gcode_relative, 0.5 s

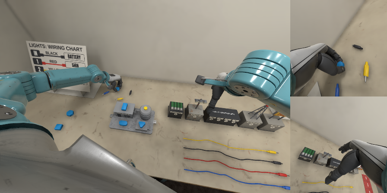R 463 -47 263, 0 0 -100, 100 0 0, 96, tips 15 -12 123, 21 106 124, 4 106 125. L 495 447 21, 0 -1 -100, -100 2 0, 16, tips 15 -31 124, 21 -62 126, 3 -63 125. Base. Head 29 52. Camera 112 36 608, 55 30 -78, 48 -88 0

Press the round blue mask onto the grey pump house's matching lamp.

T2 G91 G1 X-1.7 Y-2.9 Z50.9 A0.0 B0.0 C0.0 S1.9
